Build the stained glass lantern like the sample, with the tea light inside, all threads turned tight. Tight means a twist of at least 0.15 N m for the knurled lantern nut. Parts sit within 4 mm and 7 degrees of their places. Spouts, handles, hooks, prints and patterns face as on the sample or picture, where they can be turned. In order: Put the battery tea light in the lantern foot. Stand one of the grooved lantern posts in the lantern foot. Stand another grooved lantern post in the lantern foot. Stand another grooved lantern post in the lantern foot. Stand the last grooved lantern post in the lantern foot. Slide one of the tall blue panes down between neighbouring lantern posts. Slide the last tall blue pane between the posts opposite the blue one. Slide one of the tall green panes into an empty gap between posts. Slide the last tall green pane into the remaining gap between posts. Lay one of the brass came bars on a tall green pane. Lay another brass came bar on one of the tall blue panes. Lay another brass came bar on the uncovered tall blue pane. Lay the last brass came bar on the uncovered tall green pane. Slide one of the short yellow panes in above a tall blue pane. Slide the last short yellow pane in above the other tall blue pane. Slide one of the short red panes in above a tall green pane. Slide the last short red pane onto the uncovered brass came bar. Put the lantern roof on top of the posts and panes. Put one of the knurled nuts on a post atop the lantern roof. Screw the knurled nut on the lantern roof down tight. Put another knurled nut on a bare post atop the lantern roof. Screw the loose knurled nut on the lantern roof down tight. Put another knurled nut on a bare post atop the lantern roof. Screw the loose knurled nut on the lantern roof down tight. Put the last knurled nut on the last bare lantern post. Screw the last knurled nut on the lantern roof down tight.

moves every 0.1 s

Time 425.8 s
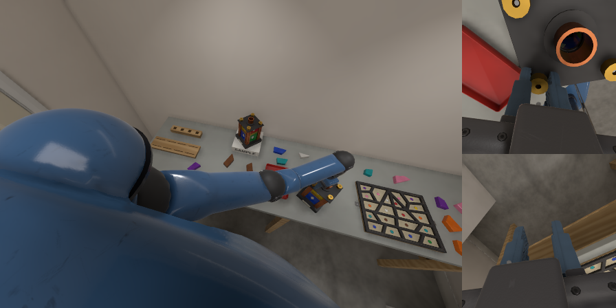C557 R686674190500600500422500563032e610636203 L605686323500600500519500402021e530618295

L498500500500552500500
L498500501500552500500
L498500501500552500500
L498500501500552500500
L498500501500552500500
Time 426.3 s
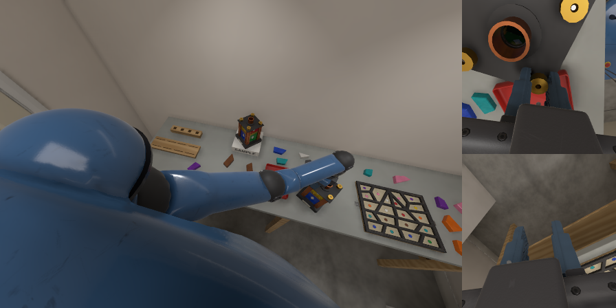C557 R686674190500600500422500563032e610636203 L605686323500600500428500431021e530618295

L499500501500552500500
L499500501500552500500
L499500501500552500500
L499500501500552500500
L499500501500552500500
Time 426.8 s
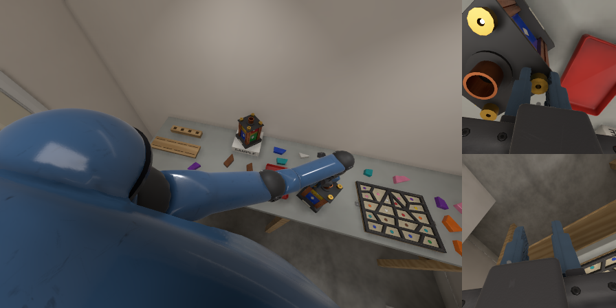C557 R686674190500600500422500563032e610636203 L605686323500600500403500523021e531618295

L499500501500552500500
L499500501500552500500
L499500501500549500510
L499500501500530500500
L499500501500506500500
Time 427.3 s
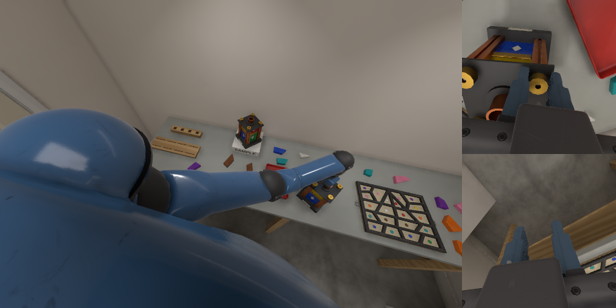C557 R686674190500600500422500563032e610636203 L605686323500600500445500584031e531618296

L500500501500478500500
L500500500500456500500
L500499500500447500500
L500499499500445500500
L500499500500445500500
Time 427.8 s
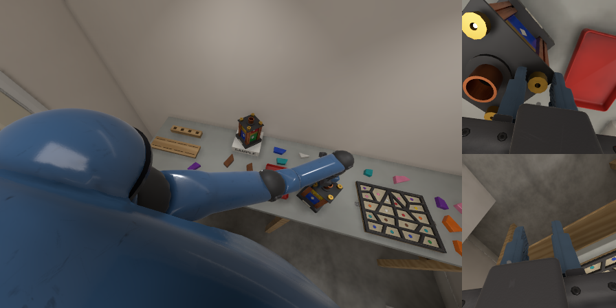C557 R686674190500600500422500563032e610636203 L605686323500600500401500513031e531618296

L500500500500445500500
L500500500500445500500
L499500500500445500500
L499500500500446500500
L500500500500446501500
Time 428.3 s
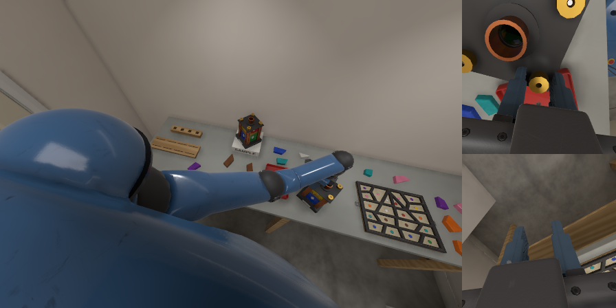C557 R686674190500600500422500563032e610636203 L605686323500600500439500421031e530619295

L500500500500445501500
L500499500500445500500
L499499499500445500500
L500500500500445500500
L500500500500446500500
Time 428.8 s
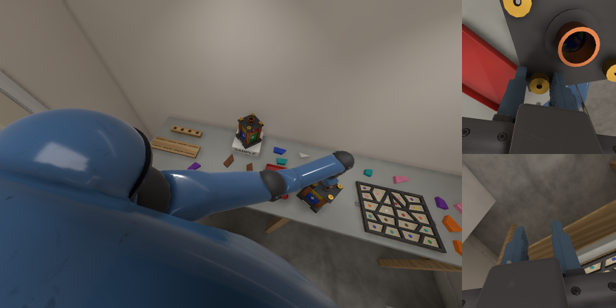C557 R686674190500600500422500563032e610636203 L605686323500600500538500408031e531618295

L500499500500446500500
L499499500500445500500
L500500500500445500500
L500500500500445500500
L500499500500445500500
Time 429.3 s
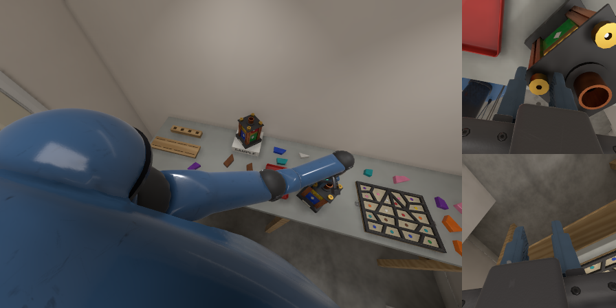C557 R686674190500600500422500563032e610636203 L605686323500600500599500487031e531618295

L499500500500445500500
L500500500500446500500
L500500500500446500500
L500499500500445500500
L499500500500445500500
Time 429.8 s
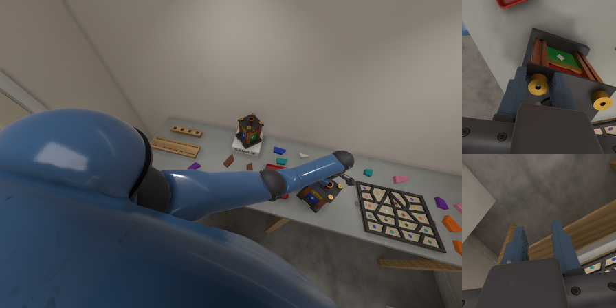C557 R686674190500600500422500563032e610636203 L605686323500600500561500579031e531618296

L500500500500449500469
L500500500500466500500
L500499500500484500500
hold
L500499499500499500500
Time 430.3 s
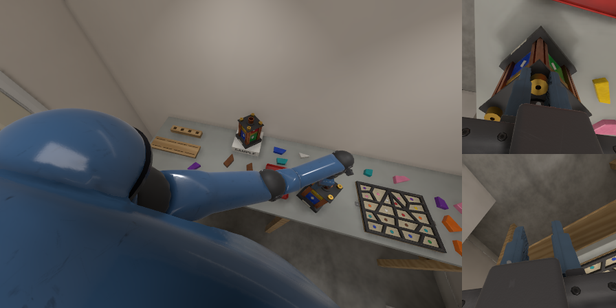C557 R686674190500600500422500563032e610636203 L605686323500600499522501598021e531618296

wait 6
L500499501
hold
hold
L500499501501523500500
L500499501501546500500
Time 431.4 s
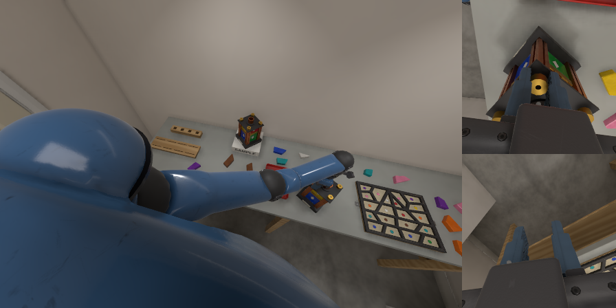C557 R686674190500600500422500563032e610636203 L605686323500600500545500590021e531618296

L500499501500554500500
L500499500500555500500
L499499500500555500500
L499499500500555500500
L499499500500555500500
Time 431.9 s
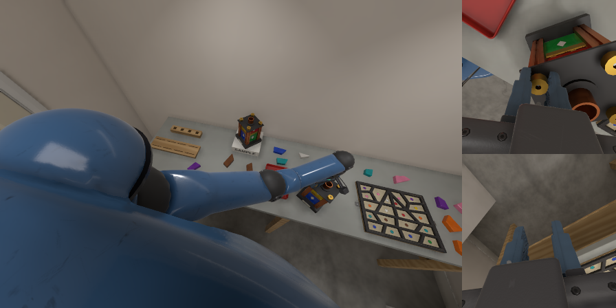C557 R686674190500600500422500563032e610636203 L605686323500600500600500506021e531618295

L499499500500555500500
L499499500500555500500
L499499500500554500500
L499499500500554500500
L498499500499555500500
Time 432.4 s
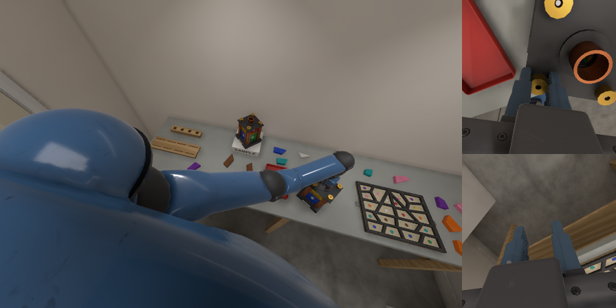C557 R686674190500600500422500563032e610636203 L605686323500600500556500417021e531618295

L498499500499555500500
L498499501500555500500
L498499501500555500500
L498499501500554500500
L498499501500554500500
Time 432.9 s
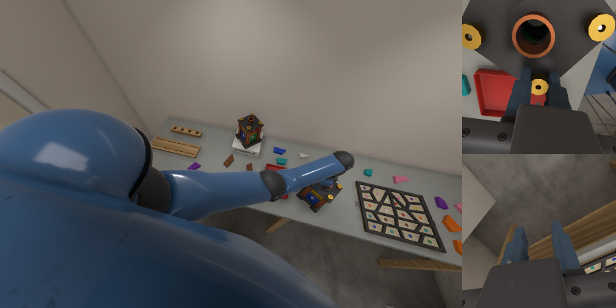C557 R686674190500600500422500563032e610636203 L605686323500600500456500410021e531618296

L498499501500555500500
L498499501500555500500
L498499502500554500500
L498499502500554500500
L499499502500555500500
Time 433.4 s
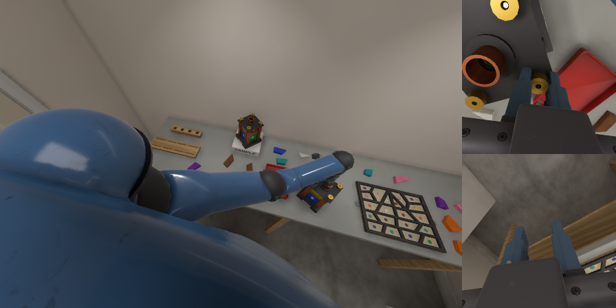C557 R686674190500600500422500563032e610636203 L605686323500600500400500493020e531618296

L499499501500555500500
L499499501500555500500
L499499501500555500500
L499499501500551500511
L499499501500531500500
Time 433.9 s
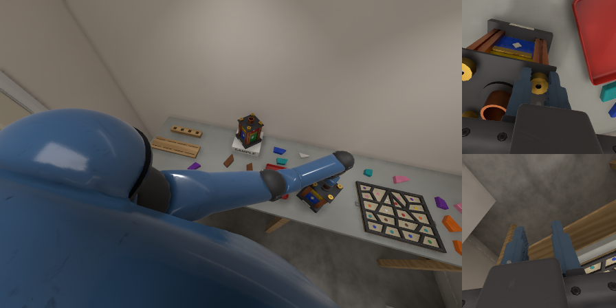C557 R686674190500600500422500563032e610636203 L605686323500600500439500579020e531618296

L499499501500506500500
L499499501500478500500
L499500500500456500500
L499500500500446500500
L499500499500445500500
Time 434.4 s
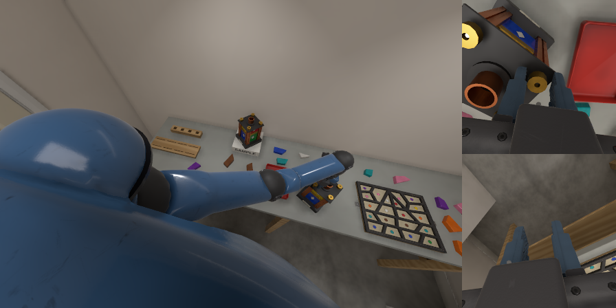C557 R686674190500600500422500563032e610636203 L605686323500600500404500528031e531618295

L500500499500446500500
L500500500500445500500
L500499500500445500500
L499500500500445500500
L499500500500446500500
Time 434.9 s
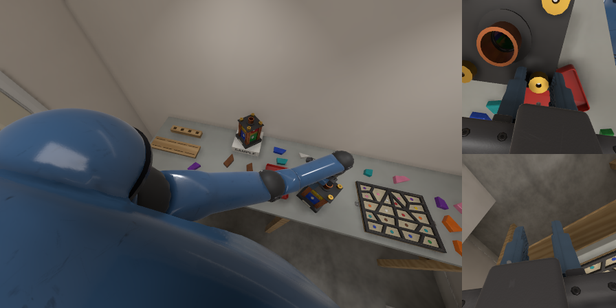C557 R686674190500600500422500563032e610636203 L605686323500600500428500431031e531618295

L500500500500446500500
L500500500500445500500
L500499500500445500500
L499499500500445500500
L500500500500445500500
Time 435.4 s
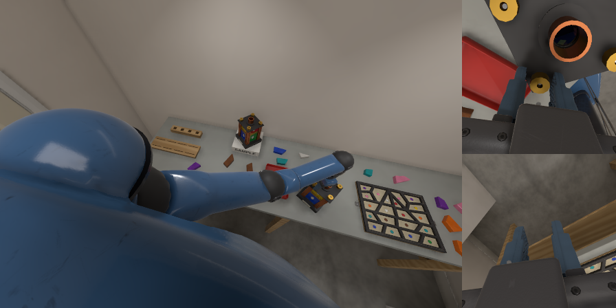C557 R686674190500600500422500563032e610636203 L605686323500600501524500403031e530619295

L500500500500446500500
L500499500500446500500
L500499500499445500500
L500500500499445500500
L499500500500446500500
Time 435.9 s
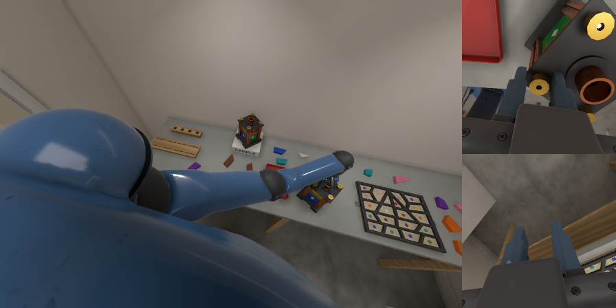C557 R686674190500600500422500563032e610636203 L605686323500600500596500472031e531618296

L499500500500445500500
L500499499500445500500
L500499500500446500500
L500500500500446500500
L500500500500445500500
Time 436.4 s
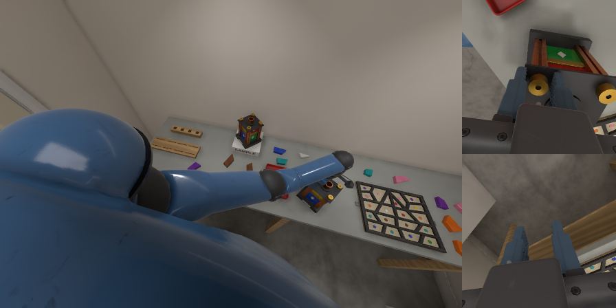C557 R686674190500600500422500563032e610636203 L605686323500600500573500569031e531618296

L500499500500445500500
L500499500500449500469
L499500500500466500500
L500500500500484500500
L500500500500494500500
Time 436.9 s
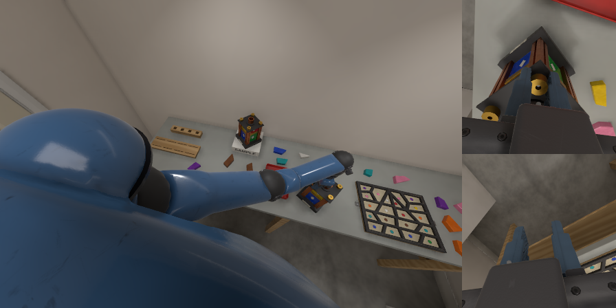C557 R686674190500600500422500563032e610636203 L605686323500600499516501599020e531618296

hold
hold
hold
hold
L500499501501522500500
L500499501501544500500
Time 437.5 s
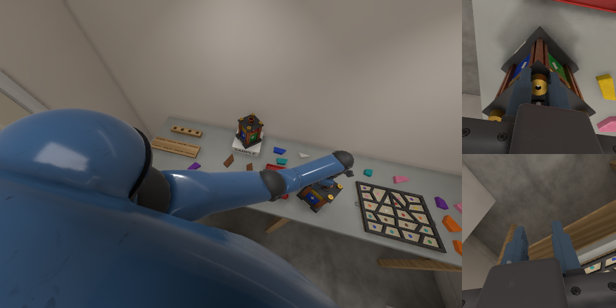C557 R686674190500600500422500563032e610636203 L605686323500600500538501593020e531618296

L500499501500551500500
L500499500500551500500
L500499500500551500500
L500499500500551499500
L499499500500551499500
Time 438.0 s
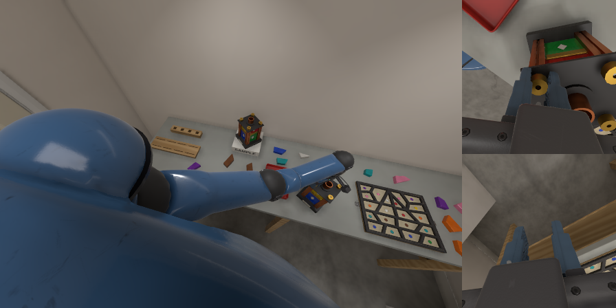C557 R686674190500600500422500563032e610636203 L605686323500600500598500521020e531618295

L499500500500551500500
L499500500500551500500
L499500500500551500500
L499500500500551500500
L498500500500551500500
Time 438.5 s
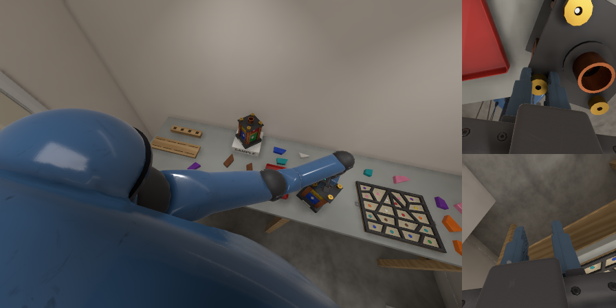C557 R686674190500600500422500563032e610636203 L605686323500600500572500431020e531617296

L498500500500551500500
L498500500500551500500
L498500500500551500500
L498500500500551500500
L498500501500551500500
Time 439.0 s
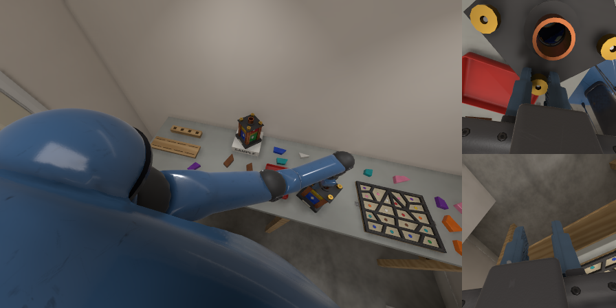C557 R686674190500600500422500563032e610636203 L605687323500600501483501401020e531618295

L498500501500551500500
L498500501500551500500
L498500501500551500500
L498500502500551500500
L498500502500551500500
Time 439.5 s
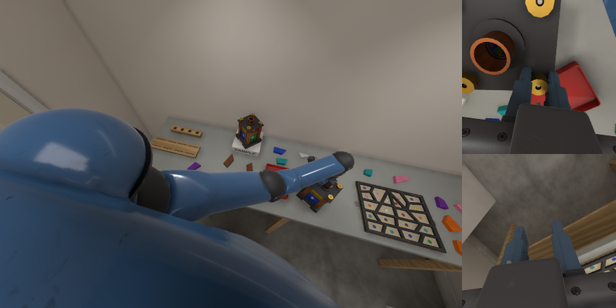C557 R686674190500600500422500563032e610636203 L605687323500600500409501459020e531618295

L498500502500551500500
L498500502500548500500
L499500502500530500500
L499500502500511500500
hold
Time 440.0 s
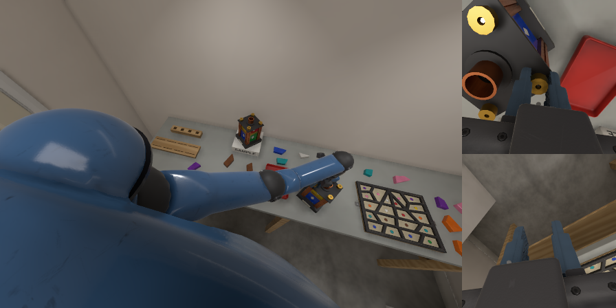C557 R686674190500600500422500563032e610636203 L605687323500600500401500511020e531618296

hold
L499500502500523500500
L499500502500541500500
L499500500500530500500
hold
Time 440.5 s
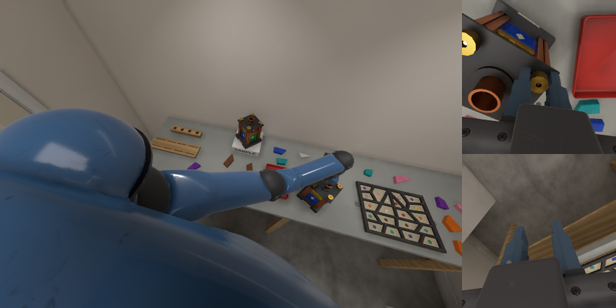C557 R686674190500600500422500563032e610636203 L605687323500600500412501548021e531618295

L498500499500503500500
hold
hold
L499499500500500500500
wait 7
L499499500500500500510
hold
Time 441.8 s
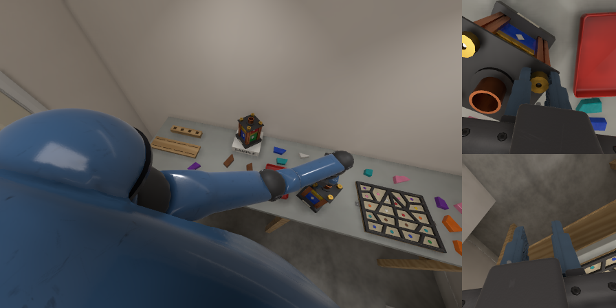C557 R686674190500600500422500563032e610636203 L605687323501600500413501549021e531618296

hold
hold
L500500500
hold
hold
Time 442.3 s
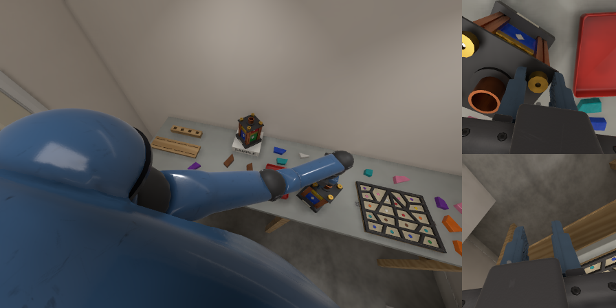C557 R686674190500600500422500563032e610636203 L606687323501600500413501549031e531618296

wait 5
L500500499
hold
hold
L499498500
L498491500
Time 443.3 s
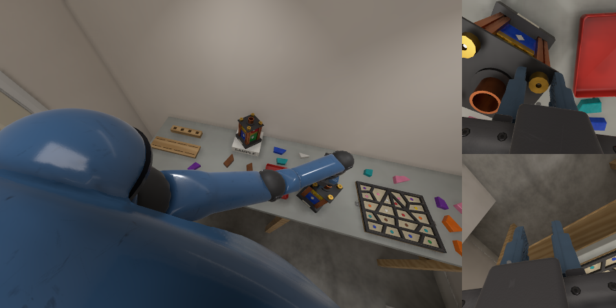C557 R686674190500600500422500563032e610636203 L605686323500600500413500549031e531618295

L497483501
L492473502
L485467504500500501520
L475471507
L468479509500500500528
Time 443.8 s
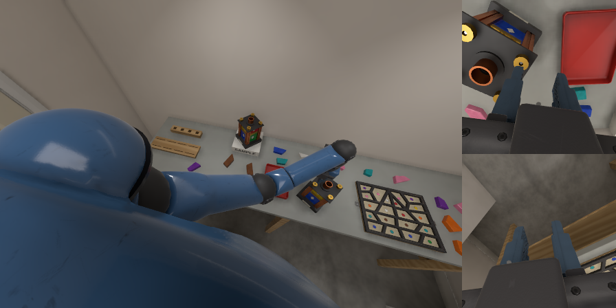C557 R686674190500600500422500563032e610636203 L597671326500600500413500549045e525625296

L471486508
L479491506
L489496503
hold
hold
